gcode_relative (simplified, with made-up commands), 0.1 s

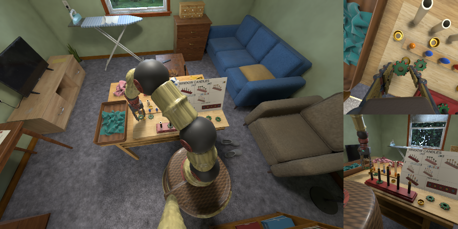R 592 174 92, 1 1 -100, 13 -99 -1, 51. Camera 40 164 925, 46 -24 -86, -45 -89 0

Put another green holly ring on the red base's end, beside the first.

G91 G1 X-14.5 Y-16.2 Z10.6 A0.0 B0.0 C-3.3 S41.4
